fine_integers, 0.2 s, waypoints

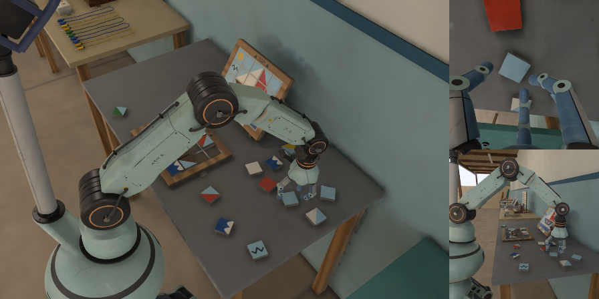R 446 -329 46, -1 0 -100, 76 -65 0, 50, tips 0 -64 147, 15 9 146, -15 9 146. Base. Camera -298 -577 1074, 54 40 -74, 60 -80 1
44648,-32874,4615,28519,13137,-118,5031,0,-6384,14671,1549,898,14635,-1529,894,14634,0,0,0

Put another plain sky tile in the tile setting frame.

44678,-32961,4449,28475,13091,-110,5005,0,-6395,14678,1536,898,14639,-1517,897,14638,-5,21,-1
